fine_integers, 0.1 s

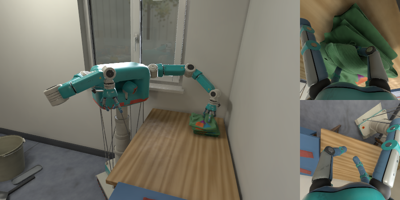R 350 -229 1119, 0 0 -100, -23 97 0, 26, tips 0 -20 123, 96 0 108, 0 20 123, -96 0 108. L 448 574 879, -3 -12 -99, 77 63 -10, 26, tips 0 20 123, 96 0 109, 0 -20 123, -93 0 112. Base. Camera 1249 -574 1560, -76 53 -38, 56 83 3
34994,-22920,111883,3655,-31180,-55,2577,0,-1952,12316,9622,0,10843,0,1965,12318,-9612,0,10837,44780,57445,87910,13177,28144,-1878,2636,0,2023,12306,9613,0,10868,0,-1953,12344,-9255,0,11177,0,0,0

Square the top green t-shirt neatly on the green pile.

35034,-22926,111895,3654,-31178,-59,2599,0,-2012,12339,9673,0,10881,0,1942,12319,-9583,0,10859,44471,57156,87898,13195,28151,-1886,0,0,613,11651,9263,0,11218,0,227,11187,-9204,0,11177,-1,1,0
